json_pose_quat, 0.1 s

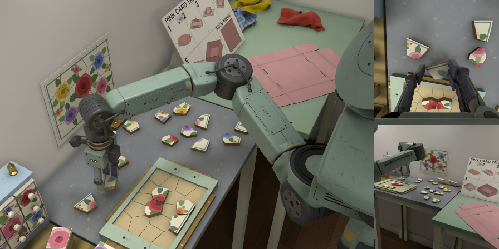R 751 109 65, 5 1 -100, 20 -98 0, 52. Base. Camera 176 680 976, 36 -65 -67, -88 -48 -1
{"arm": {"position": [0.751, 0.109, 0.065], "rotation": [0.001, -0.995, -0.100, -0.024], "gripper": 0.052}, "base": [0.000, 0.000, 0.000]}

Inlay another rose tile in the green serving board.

{"arm": {"position": [0.698, 0.070, 0.060], "rotation": [-0.001, -0.998, 0.065, -0.018], "gripper": 0.046}}
